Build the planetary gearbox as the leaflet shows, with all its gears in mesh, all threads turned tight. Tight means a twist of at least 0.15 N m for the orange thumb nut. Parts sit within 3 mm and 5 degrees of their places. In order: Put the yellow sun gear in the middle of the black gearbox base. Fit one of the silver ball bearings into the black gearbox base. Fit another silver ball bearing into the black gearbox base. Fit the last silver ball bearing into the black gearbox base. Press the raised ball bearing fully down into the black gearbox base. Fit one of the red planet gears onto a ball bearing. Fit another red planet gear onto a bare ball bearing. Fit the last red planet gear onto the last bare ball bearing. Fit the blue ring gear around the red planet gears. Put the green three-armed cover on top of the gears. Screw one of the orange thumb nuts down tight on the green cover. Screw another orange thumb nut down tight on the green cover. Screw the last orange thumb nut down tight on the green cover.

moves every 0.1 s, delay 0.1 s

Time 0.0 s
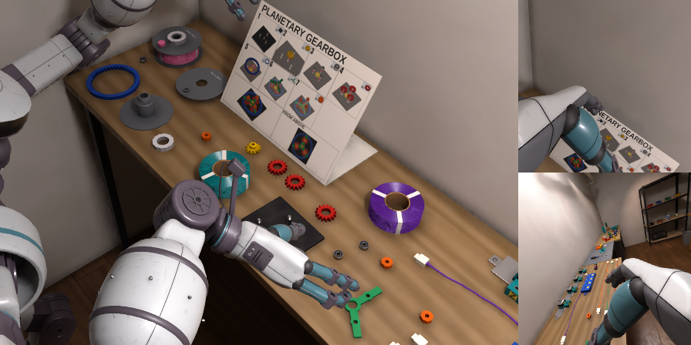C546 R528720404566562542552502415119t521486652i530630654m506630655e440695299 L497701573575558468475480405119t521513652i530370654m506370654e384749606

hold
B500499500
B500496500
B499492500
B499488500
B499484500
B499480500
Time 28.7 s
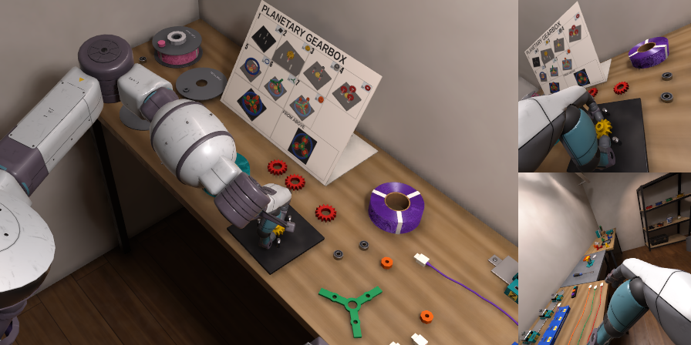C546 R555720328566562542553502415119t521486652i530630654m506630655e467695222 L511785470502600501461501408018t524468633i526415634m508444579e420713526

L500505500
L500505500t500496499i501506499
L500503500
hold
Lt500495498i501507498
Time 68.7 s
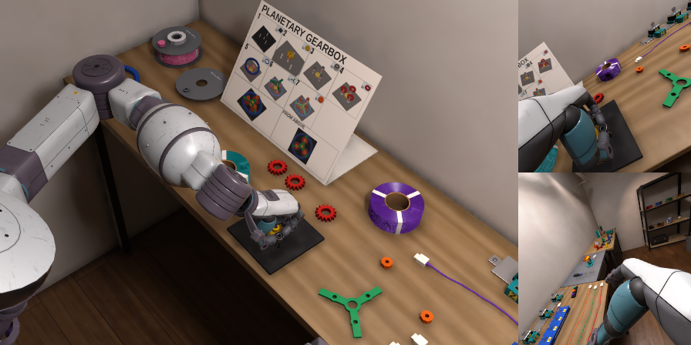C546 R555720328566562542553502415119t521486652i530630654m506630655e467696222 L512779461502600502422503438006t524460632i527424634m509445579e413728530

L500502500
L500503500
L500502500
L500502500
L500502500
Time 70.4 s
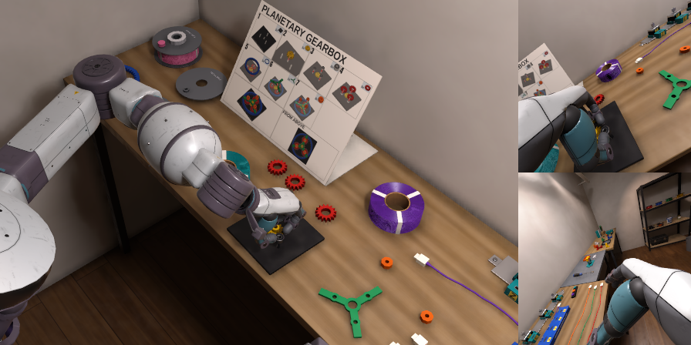C546 R555720328566562542553502415119t521486652i530630654m506630655e467696222 L513777460502600502422503438008t524462632i527422634m509445579e414728530

Lm500499509
Lm500500508
Lt500498500i500501500m499500508
L499500500t500495500i500505500
hold
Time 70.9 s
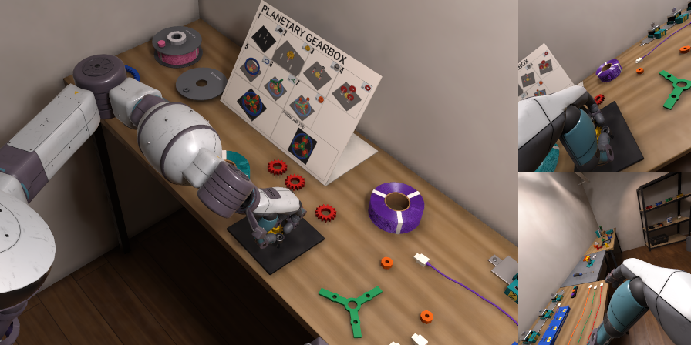C546 R555720328566562542553502415119t521486652i530630654m506630655e467696222 L513777460502600502422502438009t524463633i526421635m509446591e414728530

Li500505500m500500501
Lt500498500i500503500
hold
Lt500498500
Lt501500500i500502499m500500499
Li500501500m500501500
Lm500501500
Lt500497499i500503499m500500499
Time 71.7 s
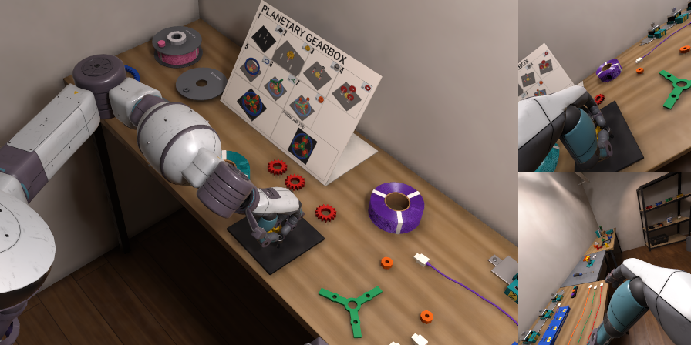C546 R555720328566562542553502415119t521486652i530630654m506630655e467696222 L513777461502600502422502438000t525458633i527428635m508446593e414728530

Lt499500500i500501500m500499500
Lt499499500i500499500
L500501500t500500501m500500501
L500503500
L500506500
L500509501
L500514501t500500501e498503501
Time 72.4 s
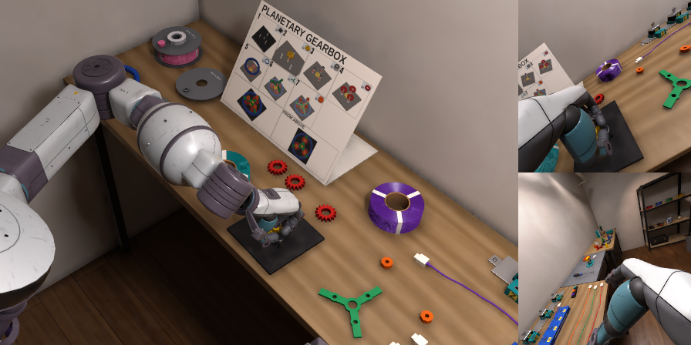C546 R555719328566562542553502415119t521486652i530630654m506630655e467696222 L513778460502600502422503438000t524456633i527427635m508446593e414728530

L500517500
L500519500t500501501
L500522501t501499500i500501500m500500498
L500522501t501497500i500503500m500501496
L500522502t501496500i500504500
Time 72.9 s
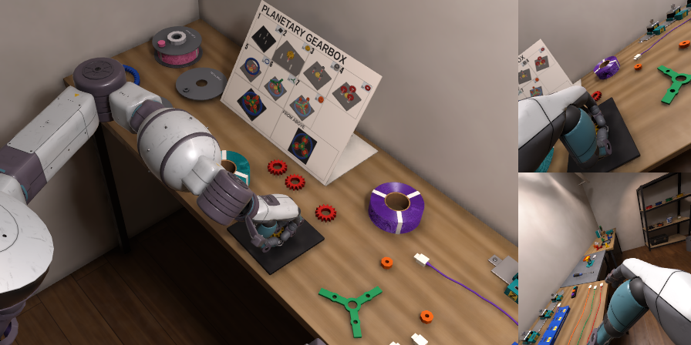C546 R554719328566562542553502415119t521486652i530630654m506630655e467696222 L513783460502600502422503438000t524454631i528429633m508446592e413730530

L500518502t501496500m500500496
Lm500500496
Lm500500496
Lm500500496
hold
